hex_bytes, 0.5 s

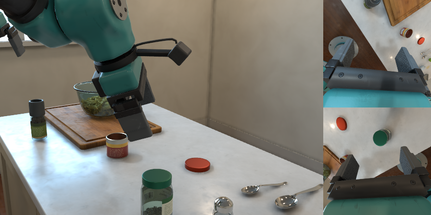R -33 170 556, 33 91 26, -2 28 -96, 94. L -426 120 915, 28 92 27, 96 -27 -7, 94. Camera 406, 0 27 96, 100 -1 0

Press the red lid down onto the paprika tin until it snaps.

88F448BAA7F085552B000800800800800800800000
